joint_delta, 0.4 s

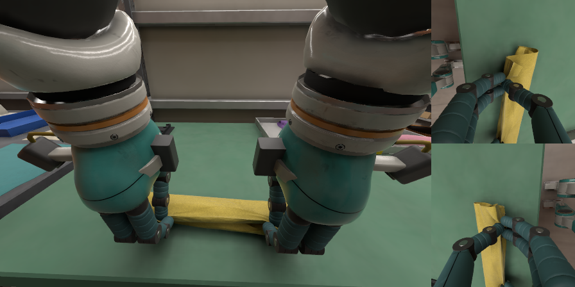R joints 102 46 -100 132 68 -71 -64, 335 -81 32, 24 -2 -97, -97 5 -24, 0, tips 0 -7 146, 12 4 147, -12 5 147. L joints 115 42 -114 130 -110 55 114, 345 76 32, 24 0 -97, 97 -4 24, 0, tips 0 6 146, 12 -5 147, -12 -5 147. Torso joints 484. Base. Head 0 26. Camera 200 0 211, 90 0 -44, 0 -100 0

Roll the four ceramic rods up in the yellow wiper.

R492490494517474490531500t500511495i500490496m500490496 L495488493518469506540500t500488494i500511495m500511495
